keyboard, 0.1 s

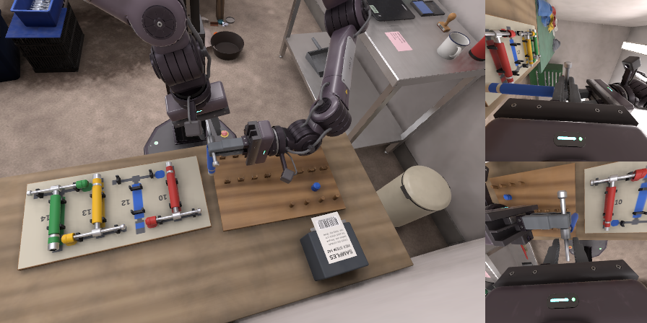R -19 498 346, 23 97 5, -95 24 -22, 26. L -6 500 300, -98 0 -22, -1 -100 1, 7. Base. Camera 1522, 10 87 48, 99 -11 0

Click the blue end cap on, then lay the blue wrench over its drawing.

R> x26 L> x6
